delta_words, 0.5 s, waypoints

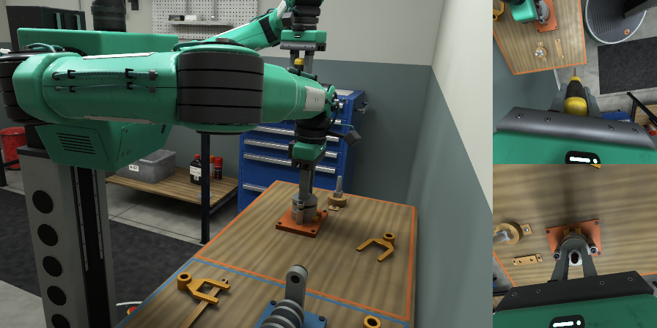R 146 322 772, 0 100 1, -41 0 -91, 23. L 144 93 992, 0 100 1, -72 0 69, 29. Base. Camera 398, 1 32 95, 100 -4 0

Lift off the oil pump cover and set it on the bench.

R left 5 up 49 away 2 tipaway 0 close 23 L right 0 close 29 B500500500
